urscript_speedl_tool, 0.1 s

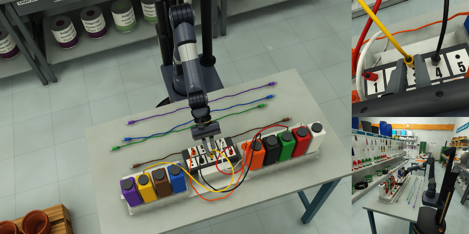R 17 1304 669, 18 70 -69, -96 -1 -27, 15. Base. Camera 1443, -8 83 54, 100 10 0

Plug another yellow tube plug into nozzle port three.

speedl(in_tool([-0.047, -0.002, 0.042, -0.02, -0.01, -0.04]), a=5)
rq_move(255)
set_base([0.000, 0.000, 0.00])
